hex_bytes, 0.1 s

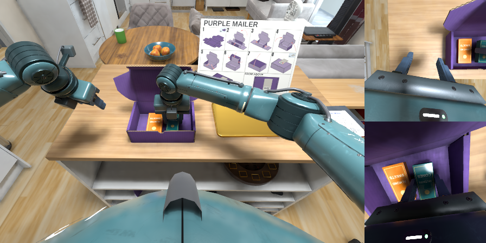R -34 466 417, -1 99 17, 100 1 1, 45. L -279 347 382, -2 88 47, 97 14 -21, 60. Base. Head 0 49. Camera 1366, 0 75 66, 100 0 0

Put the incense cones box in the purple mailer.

7F57FF83B800800800ADF800800800800800800741800800800800800
